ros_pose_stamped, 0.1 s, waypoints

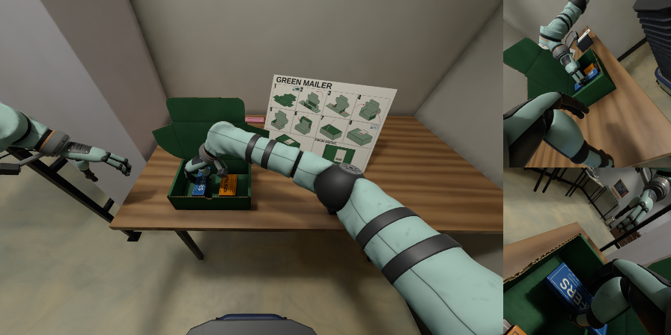R 548 170 839, 7 0 -100, 1 100 0, 32, tips 13 15 104, 17 59 106, 3 60 105. L 510 404 910, 0 0 -100, -30 95 0, 69, tips 13 2 104, 17 -80 105, 3 -80 105. Base. Head 0 34. Camera 202 2 1278, 68 0 -74, 0 -100 0
right_pose: {position: {x: 0.5478, y: 0.1698, z: 0.8390}, orientation: {x: 0.003, y: 0.999, z: 0.001, w: 0.034}}
right_gripper: {position: 0.0325}
right_thumb: {thumb_x: 0.0126, thumb_y: 0.0146, thumb_z: 0.1042}
right_index: {index_x: 0.0174, index_y: 0.0594, index_z: 0.1055}
right_middle: {middle_x: 0.0033, middle_y: 0.0600, middle_z: 0.1052}
left_pose: {position: {x: 0.5104, y: 0.4036, z: 0.9098}, orientation: {x: 0.153, y: -0.988, z: -0.001, w: 0.000}}
left_gripper: {position: 0.0693}
left_thumb: {thumb_x: 0.0127, thumb_y: 0.0018, thumb_z: 0.1043}
left_index: {index_x: 0.0172, index_y: -0.0799, index_z: 0.1054}
left_middle: {middle_x: 0.0033, middle_y: -0.0804, middle_z: 0.1054}
base: {forward: 0.0000, left: 0.0000, turn_left: 0.000}
head: {pan: -0.002, tilt: 0.595}

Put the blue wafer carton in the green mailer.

right_pose: {position: {x: 0.5478, y: 0.1703, z: 0.8015}, orientation: {x: 0.003, y: 0.999, z: 0.001, w: 0.035}}
right_gripper: {position: 0.0184}
right_thumb: {thumb_x: 0.0140, thumb_y: 0.0327, thumb_z: 0.1006}
right_index: {index_x: 0.0170, index_y: 0.0465, index_z: 0.1023}
right_middle: {middle_x: 0.0035, middle_y: 0.0543, middle_z: 0.1037}
left_pose: {position: {x: 0.5109, y: 0.4045, z: 0.9106}, orientation: {x: 0.147, y: -0.989, z: -0.001, w: -0.003}}
left_gripper: {position: 0.0692}
left_thumb: {thumb_x: 0.0127, thumb_y: 0.0012, thumb_z: 0.1043}
left_index: {index_x: 0.0172, index_y: -0.0804, index_z: 0.1054}
left_middle: {middle_x: 0.0033, middle_y: -0.0807, middle_z: 0.1053}
base: {forward: -0.0002, left: 0.0000, turn_left: 0.001}
head: {pan: 0.006, tilt: 0.594}
